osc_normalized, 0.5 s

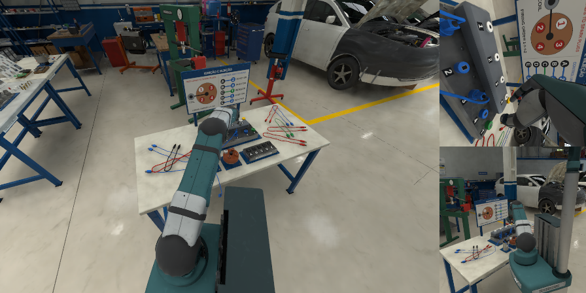R -104 -789 991, -56 -32 -77, 50 -87 0, 19, tips 15 24 124, 15 72 126, 6 43 74. Base. Head -85 45. Camera -51 91 1628, 6 -71 -71, -100 -9 0

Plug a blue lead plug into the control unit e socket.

[0.000, 0.000, 0.000, 0.000, 0.000, 0.000, 0.61, 0.000, 0.000, 0.000, 0.000, 0.000, 0.000, 0.000, 0.000, 0.000, 0.216, 0.000, 0.000, 0.000, 0.000]
